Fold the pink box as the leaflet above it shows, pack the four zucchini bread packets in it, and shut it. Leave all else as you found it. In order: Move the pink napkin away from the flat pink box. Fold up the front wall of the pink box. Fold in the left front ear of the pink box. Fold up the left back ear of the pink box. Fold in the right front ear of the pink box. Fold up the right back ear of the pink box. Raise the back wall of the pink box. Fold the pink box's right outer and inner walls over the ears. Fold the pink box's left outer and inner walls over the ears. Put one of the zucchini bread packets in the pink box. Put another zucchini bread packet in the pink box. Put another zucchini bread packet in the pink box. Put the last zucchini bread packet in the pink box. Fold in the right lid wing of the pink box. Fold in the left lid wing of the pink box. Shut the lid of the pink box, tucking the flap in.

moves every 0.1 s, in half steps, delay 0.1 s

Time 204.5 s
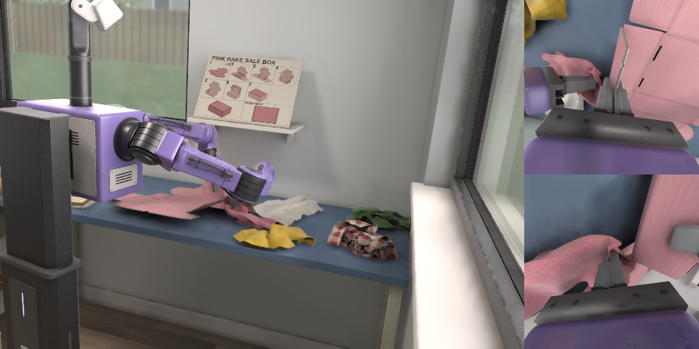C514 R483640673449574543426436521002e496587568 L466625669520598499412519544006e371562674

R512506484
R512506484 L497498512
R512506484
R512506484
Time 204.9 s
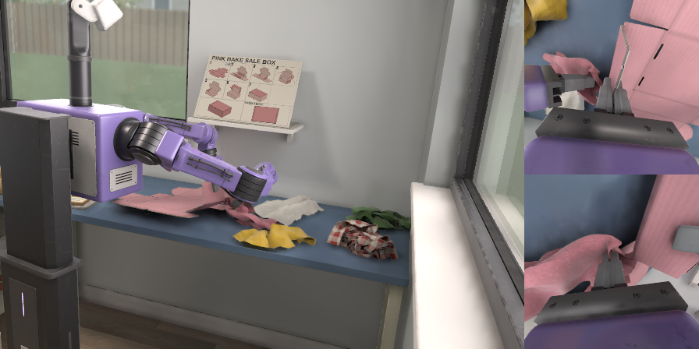C514 R485641672449574543426436521002e497586567 L466625668521598498412519544006e371562674

R512508484
R512508484e499504494
hold
hold
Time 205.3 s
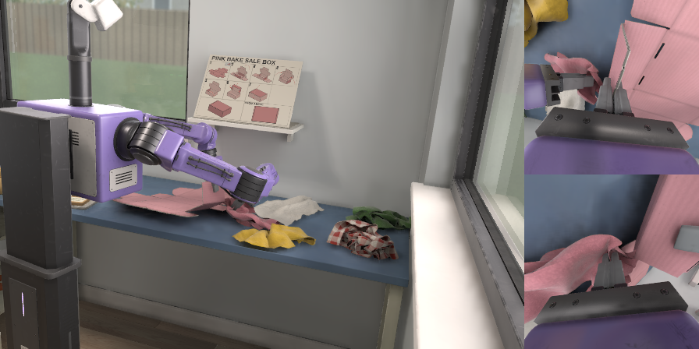C514 R486641671448574544426436521002e496587566 L466625668521598498413520545006e371562674

hold
hold
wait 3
R507502498497496497500 L496498516508492502500
R505502503 L496500517508490500500
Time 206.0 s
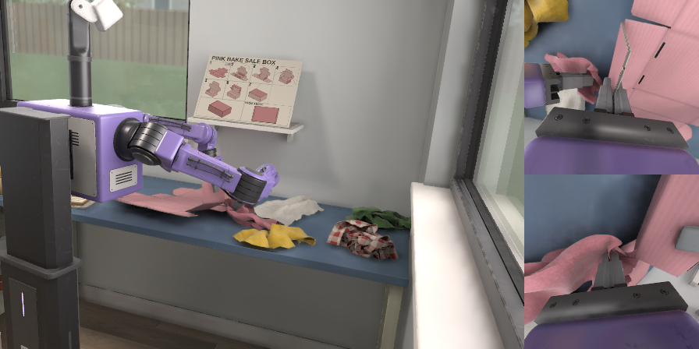C514 R486642671448574544426436521002e496587566 L466625668521598498413520545006e371562674

R503502511497494497500 L498502518509486496500
R500500518499492498500 L498502518510484494500
R499500522499490498500e495502521 L501502515508484492500e487500513
R498498526499490498500e492508541 L501502513507484489500
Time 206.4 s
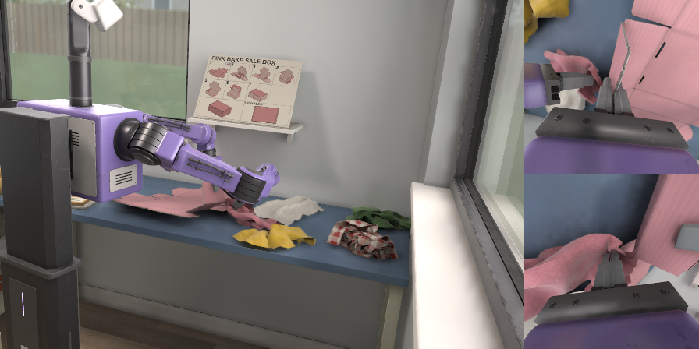C514 R486642673448574542425436519002e496588570 L467625669524597500412522541006e370562676

R497498528499490498500 L502504511505486489500
R496498532498490500500 L502504511505486489500
R496498532498490500500 L502504509505488489500
R496496532500492500500 L502504507503488486500
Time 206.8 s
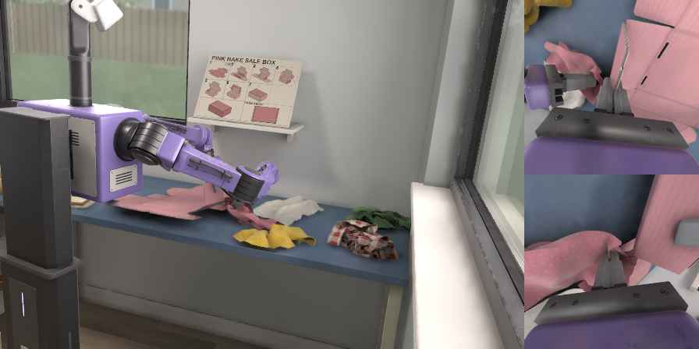C514 R485641677446575539424437516002e494589576 L467626670530595504411526536006e368562678

R498498526500494500500 L501506504500492484500
R501500521 L500508502495494478500
R505504514 L498510501492496475500
R505504512 L496510501491498471500e451528533
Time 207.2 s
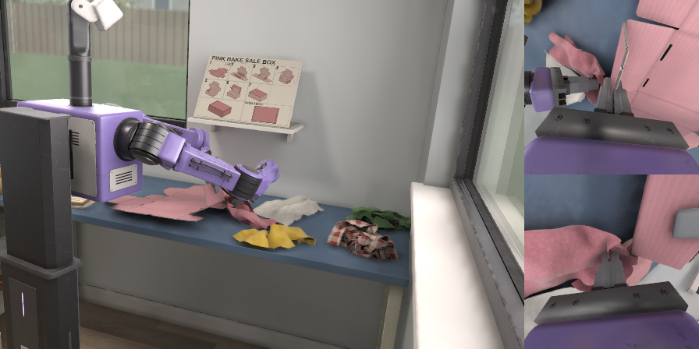C514 R485641681445575537424437514002e493589581 L467627671538592506412534532006e364563681

R506506508 L496512501489498470500
R506506508 L494512501489500470500
R507506506 L496512501489500470500
R507506506 L493512502489500470500
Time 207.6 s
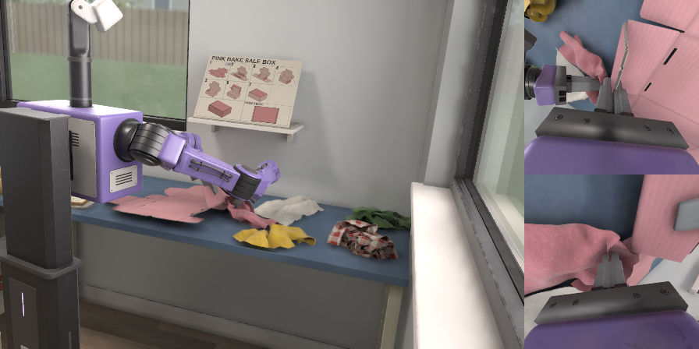C514 R486642683445575537424437514002e493590583 L467629671551586501418549530006e356567685

R507506506 L493512502487500470500
R507506506 L493512502487500468500
R507506506 L496512501487500468500
R507506506 L496514499489500469500e453548509
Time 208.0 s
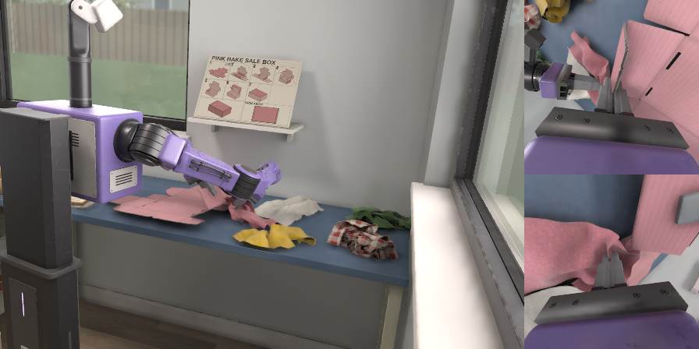C514 R487643684445575537424437514002e492590584 L466630672564577497427563526006e349572688

R507506504 L496514499489500470500e456554504
R505508503 L496516499489500470500e454554501
R503508503 L498514501487500470500
R503508503 L498516501487500468500
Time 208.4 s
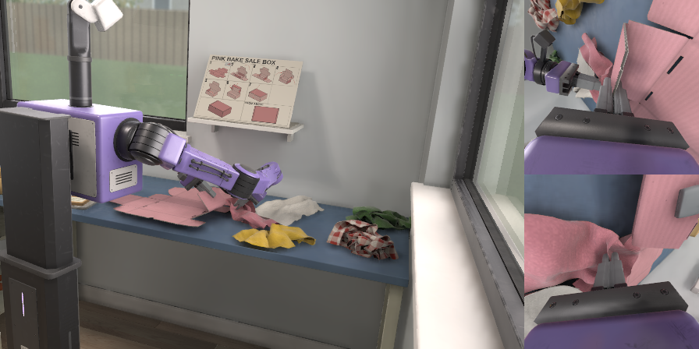C514 R488644684445575537424437514002e491590586 L465633672575566493437574523006e342580689

R505506503 L498514501487500468500
R505506503 L496516501489500469500
R505506503 L496514501489500470500
R505506503 L496514501490500475500
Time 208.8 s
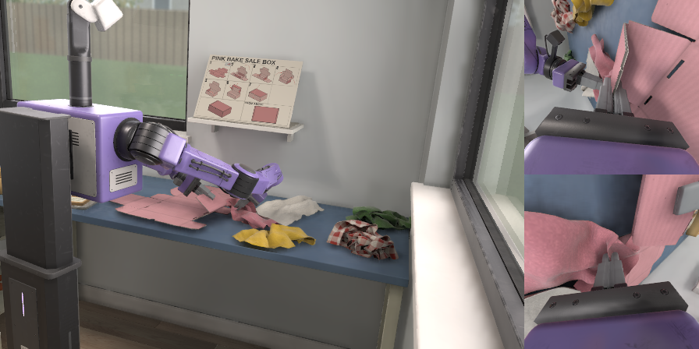C514 R489645685445575537424437514002e491590587 L465635672585552489450585519006e337587688

L498510501490498481500
R501504502 L498506501493498486500
L500504500
hold
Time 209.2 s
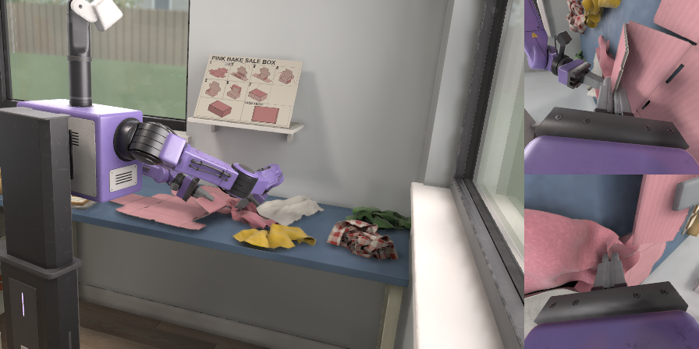C514 R489646685445575537424437514002e491590588 L465636672590543487459590515006e335591687

L500500500498500500500
hold
hold
hold
